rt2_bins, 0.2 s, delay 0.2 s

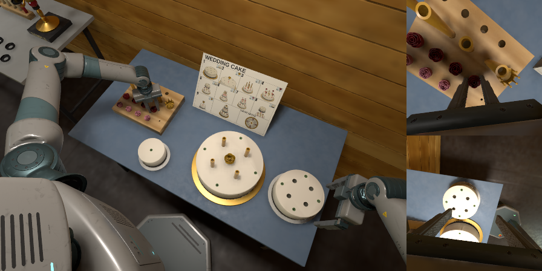R 592 -344 297, -4 13 -99, -97 -26 0, 128. L 520 512 62, 0 0 -100, 87 -50 0, 34. Base. Camera 231 -172 1116, 30 33 -90, 69 -72 -3

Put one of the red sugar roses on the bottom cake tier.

0 128 128 128 128 128 128 0 128 128 139 128 128 128 195 128 128 128
